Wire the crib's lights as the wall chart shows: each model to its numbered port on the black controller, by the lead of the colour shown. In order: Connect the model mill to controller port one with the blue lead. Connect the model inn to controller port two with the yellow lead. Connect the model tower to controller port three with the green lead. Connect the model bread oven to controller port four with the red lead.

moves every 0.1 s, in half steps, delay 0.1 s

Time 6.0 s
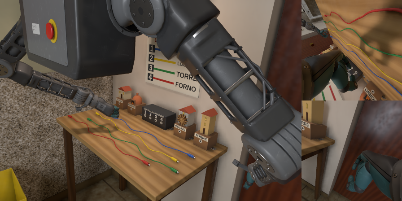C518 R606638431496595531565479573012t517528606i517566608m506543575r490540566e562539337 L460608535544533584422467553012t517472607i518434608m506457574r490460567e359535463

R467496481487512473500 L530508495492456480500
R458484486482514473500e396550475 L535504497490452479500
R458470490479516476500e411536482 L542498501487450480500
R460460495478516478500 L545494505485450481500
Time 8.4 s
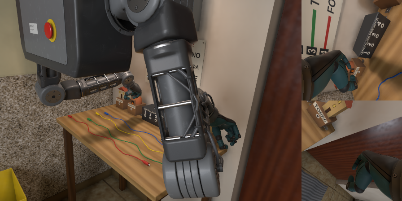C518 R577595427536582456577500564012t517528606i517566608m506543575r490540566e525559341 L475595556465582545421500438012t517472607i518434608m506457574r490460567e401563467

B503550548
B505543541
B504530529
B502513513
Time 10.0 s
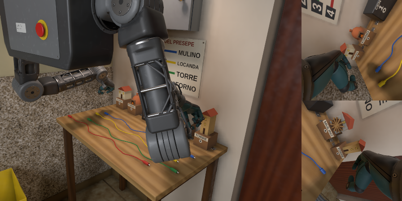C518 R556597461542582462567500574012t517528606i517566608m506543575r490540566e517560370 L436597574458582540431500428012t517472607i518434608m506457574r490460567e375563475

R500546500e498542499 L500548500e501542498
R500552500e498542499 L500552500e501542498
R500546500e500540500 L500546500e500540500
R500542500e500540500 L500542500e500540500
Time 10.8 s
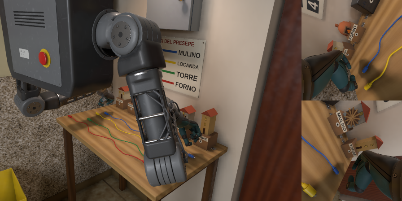C518 R556616461542582462567500574012t517528606i517566608m506543575r490540566e516577370 L436616574458582539431500428012t517472607i518434608m506457574r490460567e375580475

R500520500e502534501 L500520500e499534502
R500506500 L500506500
hold
hold
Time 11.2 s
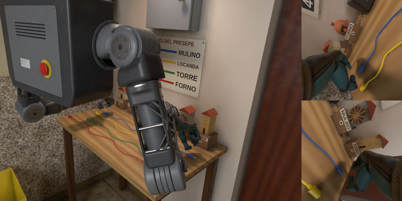C518 R556619461542582462567500574012t517528606i517566608m506543575r490540566e516584370 L436619574458582540431500428012t517472607i518434608m506457574r490460567e375587475

hold
hold
R496522507500502500500 L509518500
R495544515500504500500 L515536501501498498500
R494552517499506502500 L516544504
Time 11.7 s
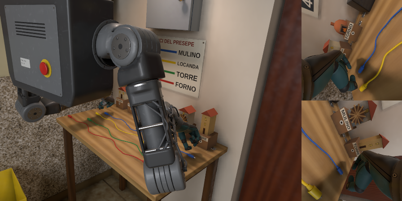C518 R555621462542582461568500574012t517528606i517566608m506543575r490540566e516584371 L437621574458582539431500428012t517472607i518434608m506457574r490460567e375587475

R495550515t501505500i501495500 L514544503501498498500t500495499i500505500
R497538510500502500500 L509534500501498498500
R499524502i500495500 L504524497i500505500
R501512498t500502500i500495500 L499514497t500498500i500505500
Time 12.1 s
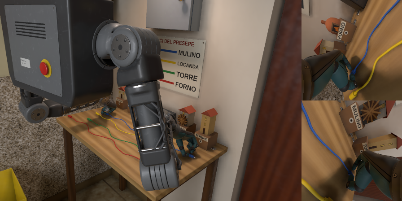C518 R554631465540582459570501571006t518531606i518562608m506543575r490540566e513586376 L440630574459582539432501426007t517469606i518437608m506457574r490460567e379588474

Ri501495500 Li500505500
R499504497t500502500i501495500 L498504499t500499500i500505500
Rt500498500i500499500 Lt500497500i500505500
Rt501505497i501495497m500500498r500500499 Lt501498499i501503499r500500499
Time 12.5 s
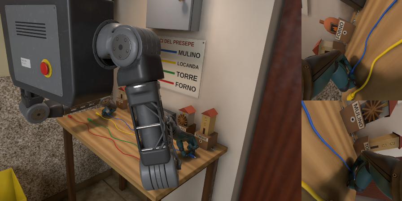C518 R555632465540582460570500571003t518533607i518558608m506543575r490540566e513586376 L440631575459582540432502426003t517467606i518441608m506457574r490460567e379588474

Rt501511494i502489494m500500497r500500497 Lt502492495i502508495m500500497r500500497
R497504496t502516491i503485491m500500497 Lt502486492i503513491
Rm500500497r500500497 Lt502485491i503515490m500500497r500500497
Rt502516491i503484490m500500497r500500497 Lt502483491i503516490m500500497r500500497
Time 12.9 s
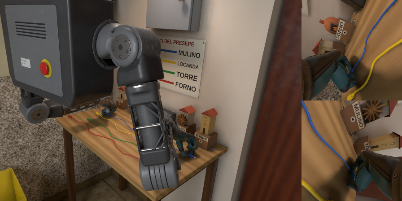C518 R555632465540582460570500571001t518534606i519558607m506543572r490541563e513586376 L440631575459582540432502426001t518466606i519442608m506457572r490460564e379588474

Rm500500497 Lm500500497r500500497
Rm500500497r500500497 Lm500500497r500500497
Rm500500497 Lm500500497r500499497
Rm500500497r500501497
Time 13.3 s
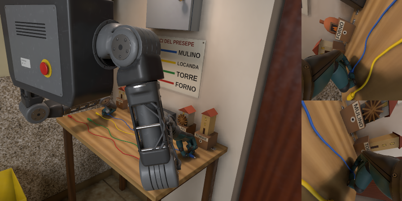C518 R555632465540582460570500571001t518534606i519558608m506543568r490541560e513586376 L440631575459582540432502426001t518466606i519442608m506457569r490460560e379588474

Lm500500497r500499497
R497502496m500501497r500501498 L497502496
R499494497 L497494496
R498482499 L498482499m500499498r500499499
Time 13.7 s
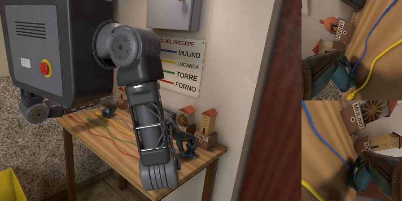C518 R554632465540582460570501571002t518534606i519558608m506544564r490542557e513586375 L440631574459582539432501426001t518466606i519442608m506457565r490458557e379588474

R499464502500496500500t501512494i502488493m500501499r500501499 L504464500500504500500t501488493i502513493
R498452508500492500500t500507496i501492496m500501499 L512454499500508500500t500492496i501508496m500499498r500499499
R493458514500482500500r500501499 L523460489500518500500t500493496m500499499r500499499
R486470520500472500500 L535468479498530499500
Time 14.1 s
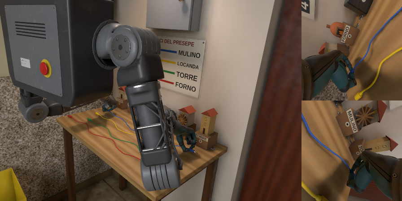C518 R554624466542582462567501575002t518534606i518557608m506545563r490543556e514585375 L441623574461582541429501429002t518466606i519443608m506455563r490457556e378587475

R481480524499464502500e533486483 L545480473497540501500
R481486529500458504500 L553488471497544501500t501491496i502508495
R482488531501456503500t500508496 L557488471498546499500t501490495i502510494
R480490530501456503500t500510495i502490495 L555490470498548499500t501488494i502512493
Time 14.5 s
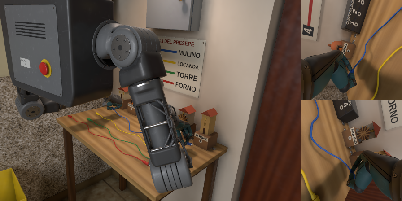C518 R551620472550583475543502590002t518534606i518557608m506545562r490543555e520582372 L452619568474583550411500454002t518466606i519443608m506455562r490457555e372585479

R479490530501456503500t500509496i502491495 L553490471496548500500t501486493i502513492
R480488530501454503500t500510495i502490494 L555488471496548500500t502485491i503514490
R483488530501454503500t501511494i502488493 L556488472496548498500t502483490i503516489
R484490528498456504500t501513493i502487492 L555490474496548498500
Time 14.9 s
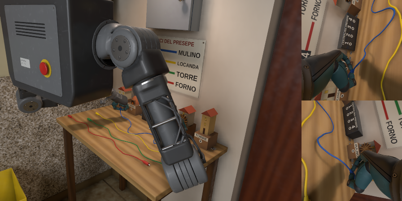C518 R546618480554584493510501600002t518534606i518557608m506545562r490543555e528578369 L465616561493583555401500488002t517465606i520443608m506455562r490457555e367581488

R487492527498456504500t501515492i503486491 L549492478496546500500
R491492527501456503500t502516491i503484490 L543492486497546501500
R498496521501456503500i500484489 L534496495496548498500
R505500516500456504500 L524500501496548498500
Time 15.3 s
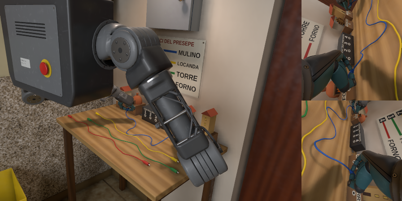C518 R544616486552585511476502597002t517534606i518557609m506545562r490543555e538572369 L476614556512584553403499523002t517466606i519442609m506455562r490457555e366576500

R509502513500456504500 L519502507496548500500
R513502515500456504500 L518502509496548500500
R513502513500458504500 L518500509496546498500
R513502511501462503500 L516500508498540499500
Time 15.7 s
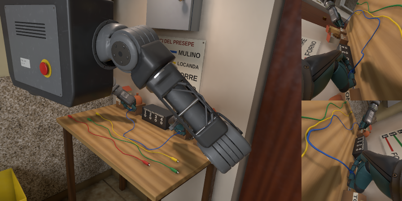C518 R545616490544586527446501584002t517534606i519557609m506545562r490543555e550562369 L481615557530585544417500556002t517466606i519442609m506455562r490457555e368568511

R510502507501472503500 L512500504497530501500
R506502505499482502500t502515492i502486490 L506500501497520501500t503485492i503515490
R503502504499490502500t502513493i502487491 L502500501498510499500t502490494i502511493
Rt502508496i501491494 Lt501493496i501508495
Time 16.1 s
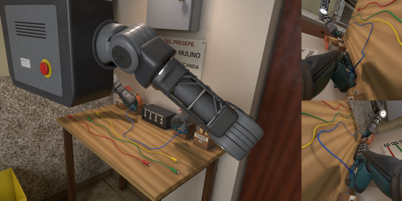C518 R546616492537586535431500572002t517534606i519557609m506545562r490543555e557554372 L484615558538585536430501571002t518466607i518443608m506455562r490457555e373566516

Rt502507496i501492495 L500502500
Rt501507496
hold
hold
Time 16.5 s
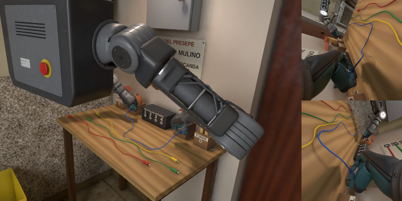C518 R546616492536586536430500572002t519534607i519557608m506545562r490543555e558554372 L484615558538585536430501572002t518466606i518443608m506455562r490457555e374566516

R487504513 L514504489
R474512529 L530512475
R467520544 L544522466
R467528548 L547528465
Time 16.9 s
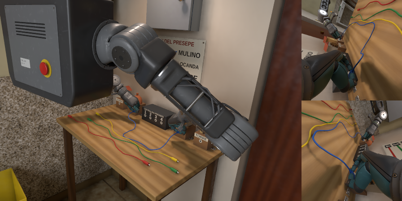C518 R543618497536586536430499572002t519534607i519557608m506545562r490543555e556557375 L488617555538585536430501572002t518466606i518443608m506455562r490457555e376567515

R478530536t500508496 L535528475
R491526518 L518524491
R499514506 L505516498
R500504500
